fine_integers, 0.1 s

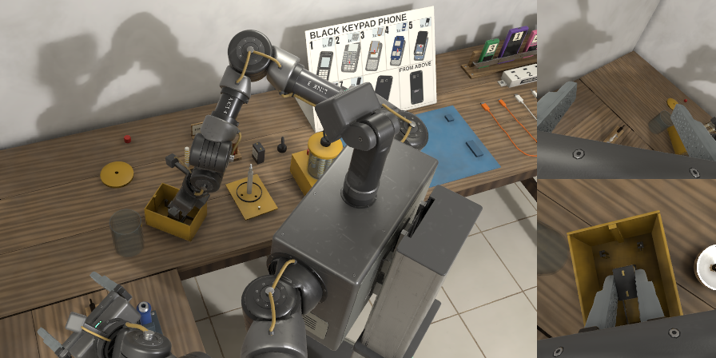R 503 5 57, 44 8 -90, 19 -98 1, 21. L 335 471 413, 90 -16 -40, -8 -97 21, 110. Base. Camera -173 770 1405, 31 -56 -77, -84 -55 7
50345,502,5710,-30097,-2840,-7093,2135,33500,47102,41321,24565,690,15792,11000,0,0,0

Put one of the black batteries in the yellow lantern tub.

50349,542,5642,-30098,-2837,-7100,3635,33481,47083,41332,24564,688,15796,11000,13,0,0
